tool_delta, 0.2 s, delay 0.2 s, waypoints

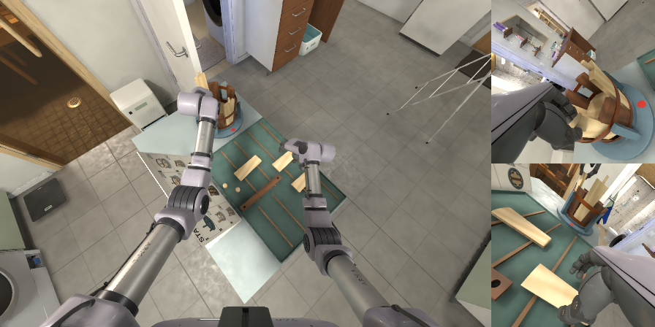R 208 795 350, 0 100 1, -66 -1 75, 60, tips 15 9 124, 24 84 125, 5 85 125, -11 40 66, -27 37 60. L -181 642 519, -25 95 19, -33 10 -94, 10, tips 15 -34 124, 21 -59 125, 5 -58 125, -12 -43 56, -28 -40 51. Base. Head 0 69. Camera 856, 0 93 36, 100 0 0

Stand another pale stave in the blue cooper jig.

R500499502499502501499t500500500i500500500m500500500r500501500l500500500 L505499514501501500490t502484495i499508497m500507497r500500500l500500500 B500500500
